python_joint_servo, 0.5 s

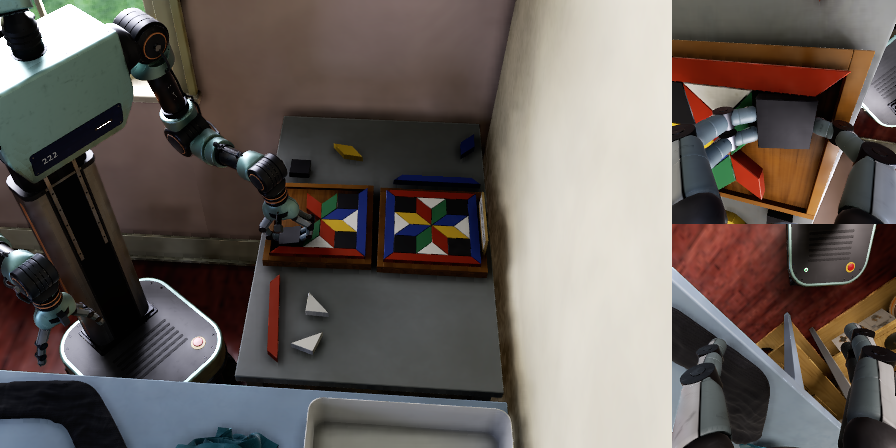R joints -27 3 135 3 -108 -88, 262 -244 49, 0 0 -100, 0 100 0, 126, tips 0 -75 146, 12 74 147, -12 74 147. L joints -3 11 110 4 -99 41, 428 307 32, 14 11 -98, -77 -61 -18, 52, tips 0 36 135, 12 -33 132, -12 -33 132. Torso joints 765. Base. Camera 1277 -474 1402, -44 49 -75, 75 66 -1
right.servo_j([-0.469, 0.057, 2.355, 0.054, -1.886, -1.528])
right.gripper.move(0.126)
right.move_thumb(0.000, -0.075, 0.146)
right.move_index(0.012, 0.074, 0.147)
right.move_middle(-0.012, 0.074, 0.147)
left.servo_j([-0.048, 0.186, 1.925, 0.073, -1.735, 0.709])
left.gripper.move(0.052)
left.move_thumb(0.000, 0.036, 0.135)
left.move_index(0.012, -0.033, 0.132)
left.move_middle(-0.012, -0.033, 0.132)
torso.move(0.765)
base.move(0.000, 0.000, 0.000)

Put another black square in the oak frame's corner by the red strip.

right.servo_j([-0.468, 0.059, 2.354, 0.056, -1.886, -1.527])
left.servo_j([-0.033, 0.171, 1.905, 0.053, -1.727, 0.699])
left.gripper.move(0.037)
left.move_thumb(0.000, 0.029, 0.133)
left.move_index(0.012, -0.029, 0.131)
left.move_middle(-0.012, -0.028, 0.130)
